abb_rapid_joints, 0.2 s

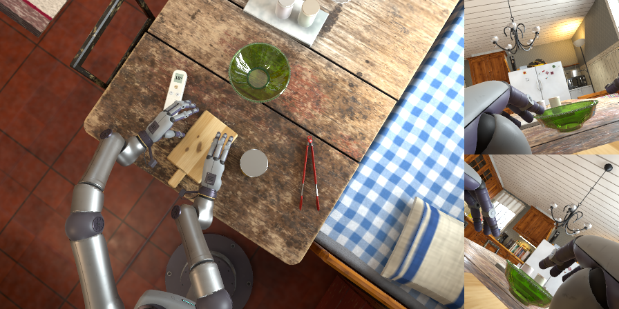R joints -44 85 57 45 -54 -49, 677 245 829, 76 10 -64, 62 16 77, 106, tips 12 -19 133, 28 115 137, 5 116 138, -18 116 134. L joints 34 60 55 91 53 -107, 712 392 824, 57 -51 -64, -75 1 -66, 106, tips 8 19 132, 28 -115 137, 5 -116 138, -18 -116 134. Camera 608 138 1847, 7 6 -100, 48 -88 -1
T_ROB_R: MoveAbsJ [-43.8,85.2,57.3,44.7,-54.5,-48.8], vmax, fine, tool0;
T_ROB_R: g_MoveTo 105.6;
T_ROB_R: Set_thumb [11.9,-18.8,132.8];
T_ROB_R: Set_index [28.4,114.8,137.3];
T_ROB_R: Set_middle [5.5,115.8,137.7];
T_ROB_R: Set_ring [-17.7,116.3,134.0];
T_ROB_L: MoveAbsJ [33.7,60.0,55.2,90.6,52.6,-107.3], vmax, fine, tool0;
T_ROB_L: g_MoveTo 105.6;
T_ROB_L: Set_thumb [8.3,19.4,132.0];
T_ROB_L: Set_index [28.4,-114.9,137.3];
T_ROB_L: Set_middle [5.5,-115.6,137.8];
T_ROB_L: Set_ring [-17.6,-116.0,133.8];

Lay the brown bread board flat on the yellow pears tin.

T_ROB_R: MoveAbsJ [-44.9,83.1,56.8,47.0,-54.2,-49.9], vmax, fine, tool0;
T_ROB_R: g_MoveTo 102.3;
T_ROB_R: Set_thumb [36.4,-6.8,136.8];
T_ROB_R: Set_index [28.0,114.6,137.9];
T_ROB_R: Set_middle [5.5,116.2,137.6];
T_ROB_R: Set_ring [-17.3,115.5,134.0];
T_ROB_L: MoveAbsJ [32.7,57.0,58.3,92.0,51.6,-106.2], vmax, fine, tool0;
T_ROB_L: Set_thumb [36.1,17.7,133.0];
